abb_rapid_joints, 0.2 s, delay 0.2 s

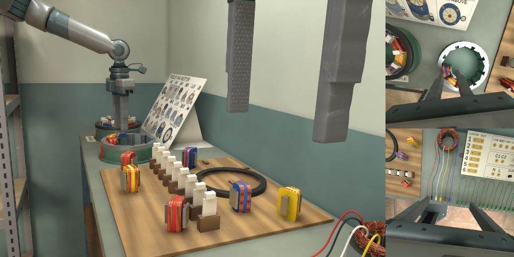R joints 81 51 -78 130 -92 97 -102, 466 -233 286, 0 0 -100, 0 -100 0, 128. L joints 45 82 -69 94 82 -67 31, 456 626 98, 0 0 -100, 32 -95 1, 37. Torso joints 832. Base. Camera 286 -477 331, 36 91 -21, 93 -37 3
T_ROB_R: MoveAbsJ [80.5,51.4,-78.3,129.7,-91.9,96.8,-102.4], vmax, fine, tool0;
T_ROB_R: g_MoveTo 128.0;
T_ROB_L: MoveAbsJ [45.2,82.0,-68.6,93.7,82.4,-67.0,30.5], vmax, fine, tool0;
T_ROB_L: g_MoveTo 36.8;
Set_torso [832.1];
Set_base [0.0,0.0,0.0];

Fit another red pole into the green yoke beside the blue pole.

T_ROB_R: MoveAbsJ [80.5,51.4,-78.3,129.7,-92.0,96.8,-102.4], vmax, fine, tool0;
T_ROB_L: MoveAbsJ [48.4,79.8,-70.5,109.9,75.6,-72.0,62.2], vmax, fine, tool0;
T_ROB_L: g_MoveTo 43.8;
Set_base [0.0,-0.1,0.0];
